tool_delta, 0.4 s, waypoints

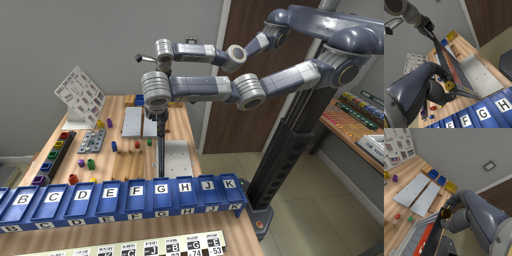R -117 420 848, 0 100 0, -16 0 99, 31, tips 15 24 124, 24 70 125, 6 69 125, -10 43 59, -21 40 54. L -69 420 533, 0 100 0, 16 0 -99, 32, tips 15 -23 124, 24 -70 126, 6 -70 125, -10 -40 61, -22 -39 56. Base. Camera 1610, 6 61 79, 100 -10 0

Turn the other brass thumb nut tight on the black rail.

R500500500501500466501t500499500i499500500m501501500r500498506l500500504 L500500500500499466501t500501500i500499500m500499500r500500504l500500502 B500500500
